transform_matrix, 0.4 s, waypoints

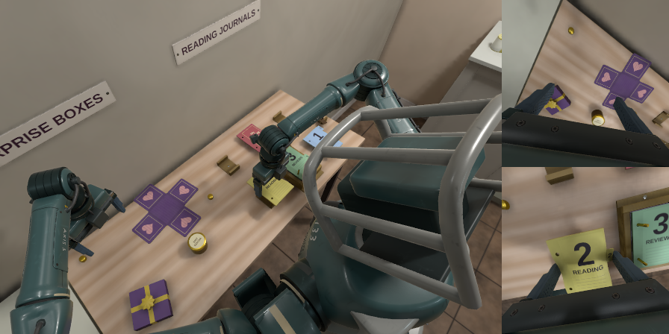R 367 -40 79, 1 -1 -100, 17 -99 1, 94. L 462 410 185, 1 0 -100, 50 -87 0, 110. Base. Camera 33 274 822, 46 -34 -82, -60 -80 -1
right matrix: 0.985 0.172 0.011 0.367 0.172 -0.985 -0.007 -0.040 0.009 0.009 -1.000 0.079; gripper: 0.094
left matrix: 0.865 0.501 0.010 0.462 0.501 -0.865 0.001 0.410 0.009 0.004 -1.000 0.185; gripper: 0.110
base: 0.000 0.000 0.000

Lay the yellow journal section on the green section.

right matrix: 0.985 0.173 0.007 0.393 0.173 -0.985 -0.010 -0.151 0.005 0.011 -1.000 0.089
